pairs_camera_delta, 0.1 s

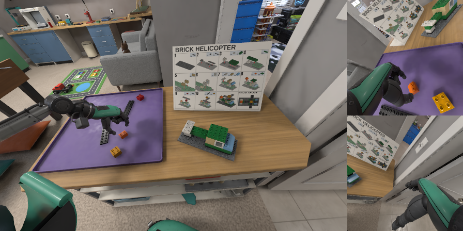R 395 -6 103, 8 70 71, 37 -68 63, 96, tips 15 -12 123, 21 106 124, 4 106 125, -13 107 122, -28 104 102. L -229 54 541, 9 70 71, -70 54 -46, 28, tips 15 -17 124, 15 -77 125, 6 -43 74, -10 -41 66, -21 -39 59. Base. Camera 459, -8 -70 -71

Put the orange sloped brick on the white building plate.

R: position x=+0 y=+0 z=+0 | L: position x=+0 y=+2 z=+2 grip=+1 thumb thumb_x=+0 thumb_y=+0 thumb_z=+0 index index_x=+0 index_y=+0 index_z=+0 middle middle_x=+0 middle_y=+0 middle_z=+0 ring ring_x=+0 ring_y=+0 ring_z=+0 little little_x=+0 little_y=-1 little_z=-1 | base forward=+0 left=+0 turn_left=+0.0
